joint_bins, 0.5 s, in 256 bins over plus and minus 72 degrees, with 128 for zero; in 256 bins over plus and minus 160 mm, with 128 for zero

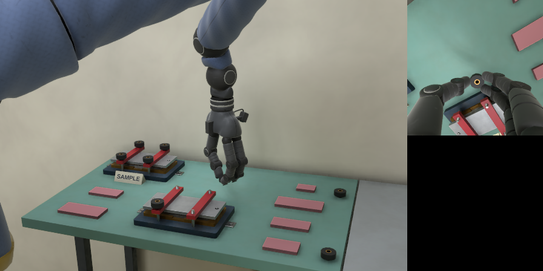R joints 111 12 -127 97 -56 16 -91, 778 9 873, 1 0 -100, -10 -99 0, 21, tips 0 -21 176, 15 23 178, -15 23 178. Torso joints 665. Base. Camera -56 -875 1376, 62 72 -31, 75 -66 -2

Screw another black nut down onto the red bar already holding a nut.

134 125 128 142 132 126 67 11 128 128 128 128 128 128 128 128 128 128 128 128 128
